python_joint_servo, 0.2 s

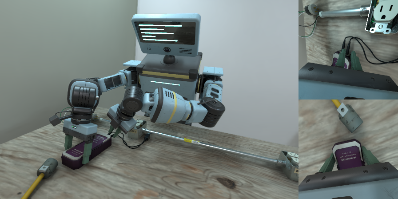R joints 107 20 -71 64 -115 92 47, 673 -164 24, 20 -3 -98, -11 -99 0, 78. L joints 106 4 -73 71 -82 78 -125, 512 -118 49, -20 -50 -84, 9 84 -53, 18. Torso joints 401. Base. Camera 1044 216 379, -91 -31 -27, -34 94 7
right.servo_j([1.863, 0.344, -1.235, 1.117, -2.001, 1.600, 0.817])
right.gripper.move(0.078)
left.servo_j([1.842, 0.070, -1.281, 1.239, -1.435, 1.368, -2.182])
left.gripper.move(0.018)
torso.move(0.401)
base.move(0.000, 0.000, 0.000)

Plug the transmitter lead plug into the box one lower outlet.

right.servo_j([1.865, 0.338, -1.234, 1.103, -1.998, 1.603, 0.810])
right.gripper.move(0.068)
left.servo_j([1.871, 0.138, -1.250, 1.311, -1.402, 1.411, -2.160])
